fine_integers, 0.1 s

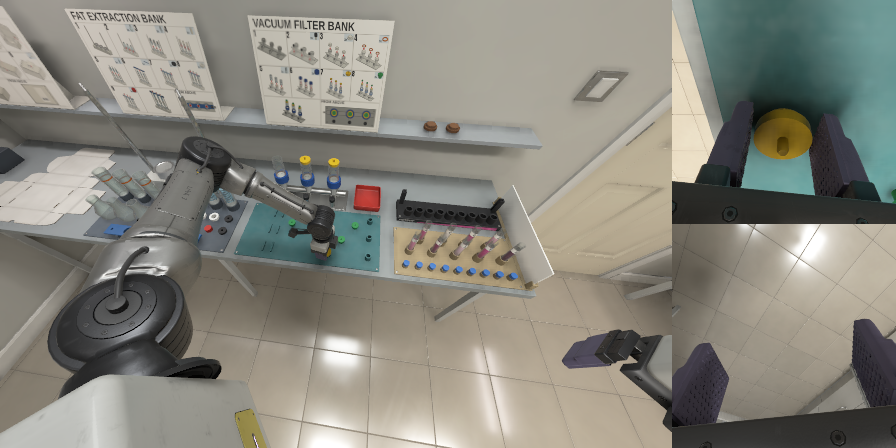R 464 -138 1199, 0 0 -100, 0 -100 0, 94. L 389 406 808, 0 0 -100, 79 61 0, 45. Head 55 54. Camera 201 60 1515, 33 48 -81, 82 -57 0
46429,-13769,119932,31415,7,5,9400,38864,40594,80807,13905,28137,-26,4489,9662,9492

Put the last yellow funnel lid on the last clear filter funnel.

46427,-13749,119935,31414,-1,6,9400,38866,40591,80814,13904,28133,-24,3790,9660,9492
